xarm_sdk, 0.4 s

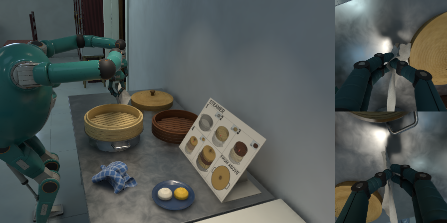R 490 -27 159, 1 0 -100, -95 32 -1, 0, tips 0 -6 146, 12 7 146, -12 6 147. L 573 246 154, 0 1 -100, 95 -30 0, 0, tips 0 7 145, 12 -3 146, -12 -2 146. Base. Camera 204 -1544 764, 34 84 -42, 93 -35 6
right.set_servo_cartesian([490.2, -26.5, 158.9, -179.5, 0.1, -108.5])
right.set_gripper_position(0)
right.move_thumb(0.0, -6.5, 145.8)
right.move_index(11.5, 6.5, 146.2)
right.move_middle(-11.5, 6.3, 146.8)
left.set_servo_cartesian([572.8, 245.9, 154.2, 180.0, -0.5, 72.3])
left.set_gripper_position(0)
left.move_thumb(0.0, 6.8, 144.9)
left.move_index(11.5, -2.8, 146.0)
left.move_middle(-11.5, -2.2, 146.3)
base.move(0.0, 0.0, 0.0)

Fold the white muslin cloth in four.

right.set_servo_cartesian([415.0, -2.0, 105.0, -179.8, 0.1, -108.4])
right.move_thumb(0.0, 21.6, 128.4)
right.move_index(11.5, -13.6, 135.7)
right.move_middle(-11.5, -16.2, 135.2)
left.set_servo_cartesian([496.9, 271.0, 101.5, 180.1, -0.4, 72.6])
left.move_thumb(0.0, -19.9, 128.3)
left.move_index(11.5, 16.9, 134.4)
left.move_middle(-11.5, 18.7, 134.4)
